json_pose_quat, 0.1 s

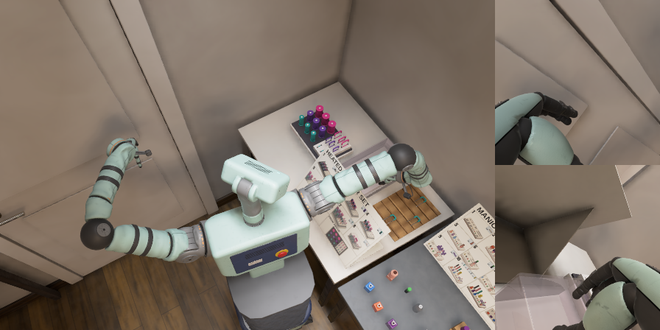R 139 -568 121, 24 18 -95, 65 70 29, 24, tips 13 14 105, 13 64 106, 6 37 62. L 440 330 414, 0 0 -100, -100 0 0, 81, tips 13 10 103, 18 -89 104, 3 -90 105. Base. Camera -431 72 1617, 49 -9 -87, -32 -95 -8
{"right": {"position": [0.139, -0.568, 0.121], "rotation": [0.078, 0.365, 0.919, 0.129], "gripper": 0.024, "thumb": [0.013, 0.014, 0.105], "index": [0.013, 0.064, 0.106], "middle": [0.006, 0.037, 0.062]}, "left": {"position": [0.440, 0.330, 0.414], "rotation": [0.001, -0.707, 0.707, 0.001], "gripper": 0.081, "thumb": [0.013, 0.010, 0.103], "index": [0.018, -0.089, 0.104], "middle": [0.003, -0.090, 0.105]}, "base": [0.000, 0.000, 0.000]}

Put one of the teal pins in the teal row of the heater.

{"right": {"position": [0.093, -0.583, 0.112], "rotation": [0.001, 0.452, 0.881, 0.142], "gripper": 0.023, "middle": [0.006, 0.037, 0.063]}}
